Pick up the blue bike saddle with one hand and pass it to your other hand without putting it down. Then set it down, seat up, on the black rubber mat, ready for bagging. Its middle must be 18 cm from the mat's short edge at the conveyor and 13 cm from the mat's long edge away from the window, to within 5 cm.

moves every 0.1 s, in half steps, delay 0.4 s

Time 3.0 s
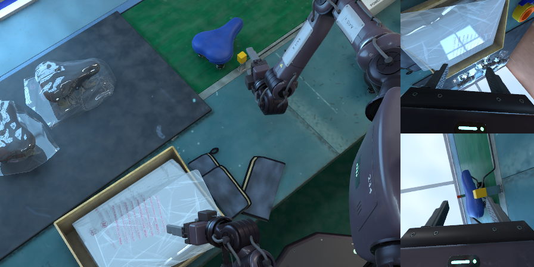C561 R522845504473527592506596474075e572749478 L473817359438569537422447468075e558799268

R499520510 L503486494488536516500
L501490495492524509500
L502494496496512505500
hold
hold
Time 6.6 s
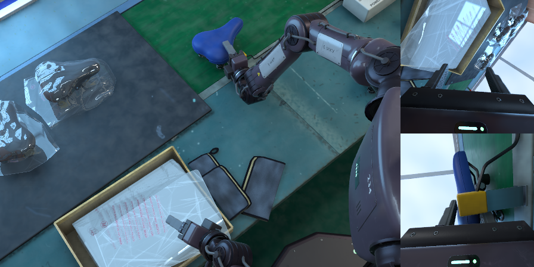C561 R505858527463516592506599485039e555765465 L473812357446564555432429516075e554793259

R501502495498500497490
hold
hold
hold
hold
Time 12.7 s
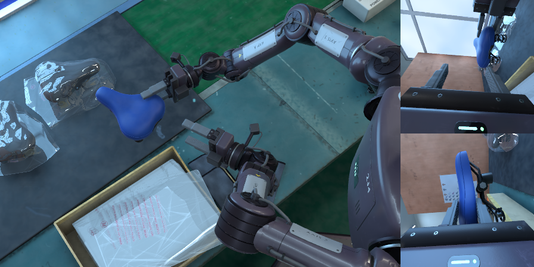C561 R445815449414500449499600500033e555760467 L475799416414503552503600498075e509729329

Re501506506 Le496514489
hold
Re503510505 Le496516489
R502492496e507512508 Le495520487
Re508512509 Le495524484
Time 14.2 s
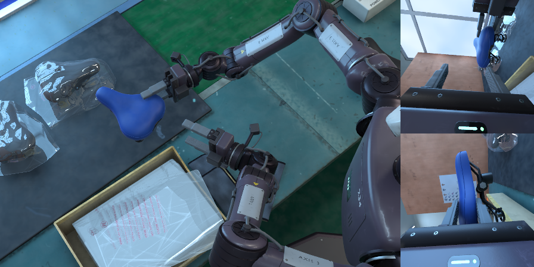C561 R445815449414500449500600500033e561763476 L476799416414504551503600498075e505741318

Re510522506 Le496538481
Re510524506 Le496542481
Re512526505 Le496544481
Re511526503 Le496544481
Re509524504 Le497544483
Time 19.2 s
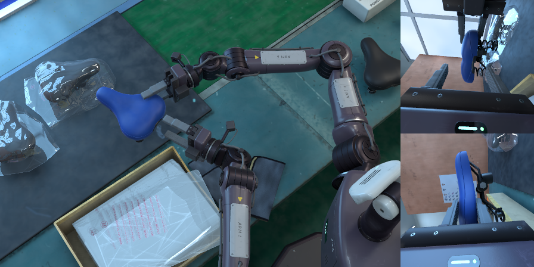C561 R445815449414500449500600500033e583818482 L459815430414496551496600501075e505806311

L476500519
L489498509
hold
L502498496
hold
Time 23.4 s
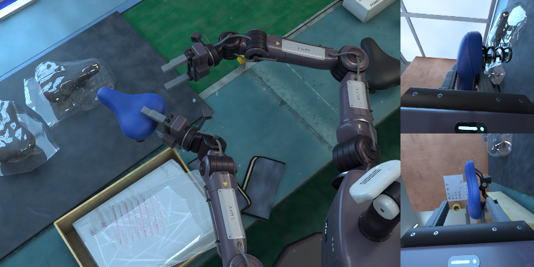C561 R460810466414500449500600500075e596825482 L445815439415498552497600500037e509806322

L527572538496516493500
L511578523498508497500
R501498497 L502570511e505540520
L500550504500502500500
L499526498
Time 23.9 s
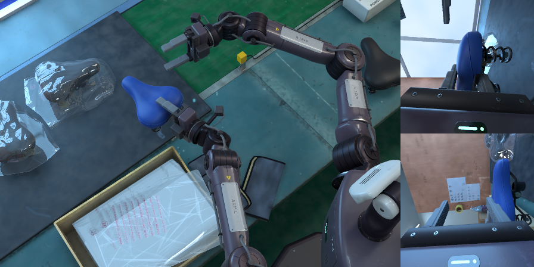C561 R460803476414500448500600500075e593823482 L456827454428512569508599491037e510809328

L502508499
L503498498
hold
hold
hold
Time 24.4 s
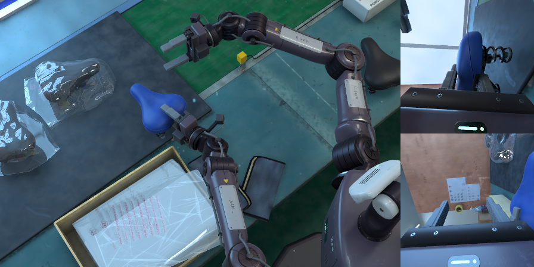C561 R460804476414500448500600500075e592823482 L457844458431515571510599489037e511816331

hold
R502498496 L500494496
L500492496
hold
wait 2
Le500512504
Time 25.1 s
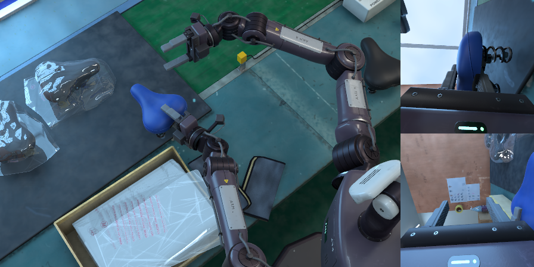C561 R460804476414500448500600500075e592823482 L457844458431515571510599489037e511817332

Le497526502
Le496532500
L500504500
L494514506e509510520
L492522509e515504526
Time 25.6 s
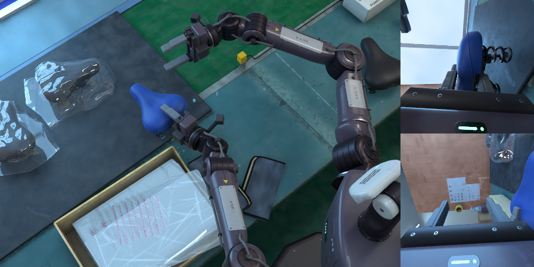C561 R460804476414500448500600500075e592823482 L456844458431515571510599489037e511817331

L492528509
L494526506
L500520500
L502512496e503522505
hold
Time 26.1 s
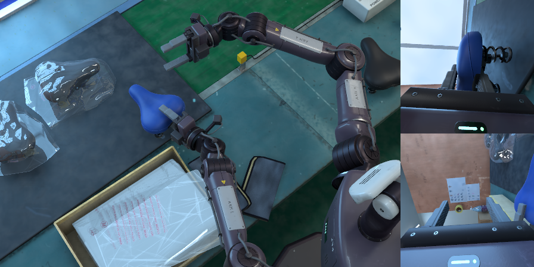C561 R460804476414500448500600500075e592823482 L455848460431515571510599489037e511821333

hold
R500500500
hold
L500504500499500498540
L500504500499500498540
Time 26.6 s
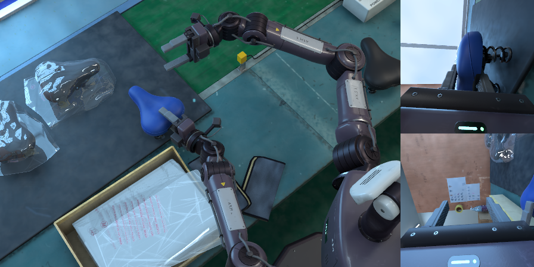C561 R460803476414500448500600500075e592823482 L454852461431512571509599491037e512825335

L502504499497502499540
L501504497496502498540
L501502497498500497540
L501496497499500498527
L503496498500500500500
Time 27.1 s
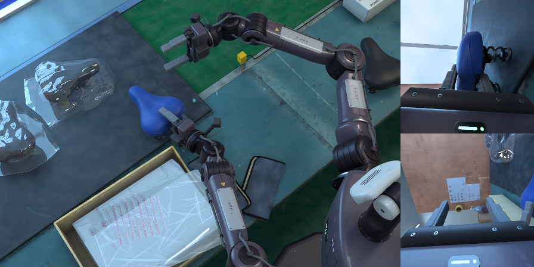C561 R460804476414500448500600500075e592823482 L454852461431512571508599491037e512825335

hold
hold
hold
L507498492
L518494480e494482485
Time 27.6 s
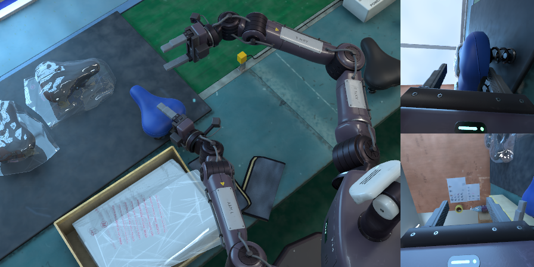C561 R460804476414500448500600500075e592823482 L454853461432514572509599490080e512825335

L533490465e486466471
L547488450e478470455
L554476445e481464451
L554452454e490452462
L549432469e497454471
L538426482e499472482
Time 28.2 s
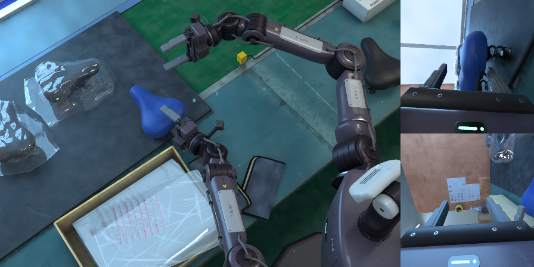C561 R460804476414500448500600500075e592822482 L458852457432514572509599490080e510821331

L526434489
L518452492
L513470495
hold
hold
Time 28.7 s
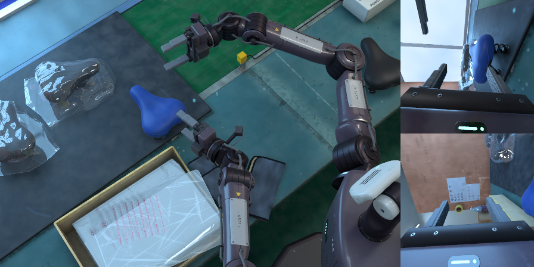C561 R460804476414500448500600500075e592823482 L470839447432514572509599490080e507810320

hold
hold
hold
L502500499
hold
hold
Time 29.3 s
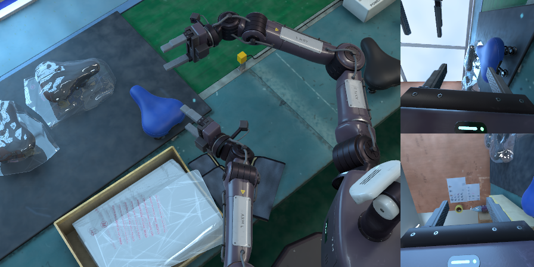C561 R460804476414500448500600500075e592823482 L473832446431514571510599490080e507808318

hold
hold
hold
hold
hold
hold
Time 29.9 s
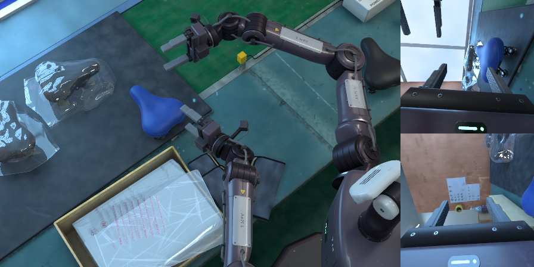C561 R460804476414500448500600500075e592823482 L473832446431514572510599490080e507808318

hold
hold
hold
hold
hold
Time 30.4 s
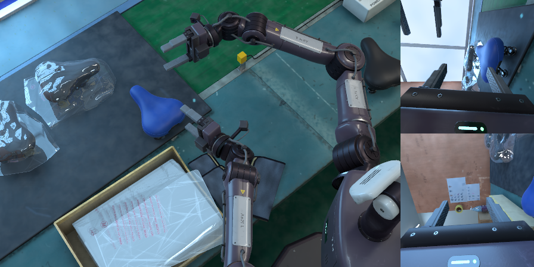C561 R460804476414500448500600500075e592823482 L473832446431514572510599490080e507808318

done
